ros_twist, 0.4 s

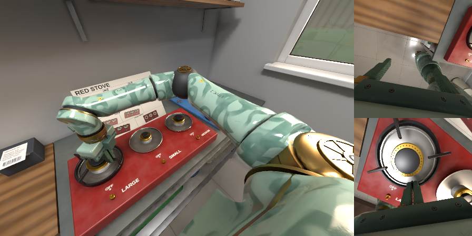R 474 -24 127, 0 0 -100, 68 -73 0, 5. L 357 354 283, 0 0 -100, 0 -100 0, 110. Base. Head -41 40. Camera 133 -55 519, 58 -50 -64, -65 -76 0

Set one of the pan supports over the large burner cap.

right_twist: {linear: {x: -0.001, y: 0.000, z: -0.001}, angular: {x: -0.02, y: 0.01, z: 0.00}}
right_gripper: {position: 0.020}
left_twist: {linear: {x: 0.000, y: 0.000, z: 0.000}, angular: {x: 0.00, y: 0.00, z: 0.00}}
left_gripper: {position: 0.110}
cmd_vel: {linear: {x: 0.000, y: 0.000}, angular: {z: 0.000}}
head: {pan: 0.00, tilt: 0.00}
